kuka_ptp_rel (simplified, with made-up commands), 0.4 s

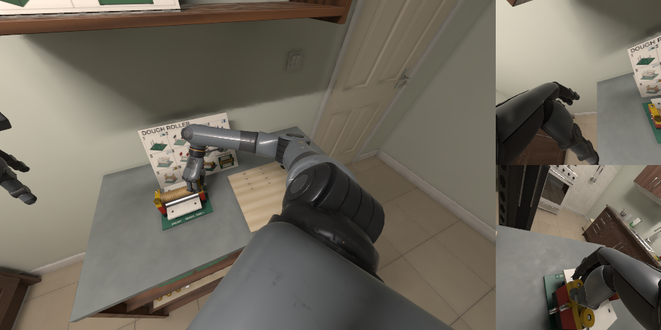R joints 30 57 -32 89 101 -85 -84, 516 -273 131, 0 0 -100, -29 96 0, 16, tips 17 31 123, 25 62 124, 6 65 125, -13 42 57. L joints 92 57 -67 92 -107 79 -124, 604 58 430, 0 0 -100, -100 0 0, 96, tips 17 13 122, 29 -106 123, 6 -107 125, -18 -107 121. Torso joints 757. Base. Head -53 47. Camera 98 -63 712, 41 -54 -73, -80 -61 0

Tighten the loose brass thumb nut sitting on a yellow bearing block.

R: PTP_REL {A1 -9.02, A2 4.54, A3 4.43, A4 9.66, A5 -4.00, A6 15.58, A7 21.46}
R: GRIP(0.0)
R: SET_thumb({thumb_x 1.5, thumb_y 6.5, thumb_z -5.1})
R: SET_index({index_x -0.3, index_y -2.7, index_z -2.1})
R: SET_middle({middle_x 0.0, middle_y -3.9, middle_z -3.4})
R: SET_ring({ring_x -0.2, ring_y 1.8, ring_z -1.6})
L: PTP_REL {A1 -0.15, A2 -0.22, A3 -0.09, A4 -0.60, A5 0.00, A6 -0.24, A7 -0.38}
SET_base({forward -0.1, left 0.0, turn_left -0.05})
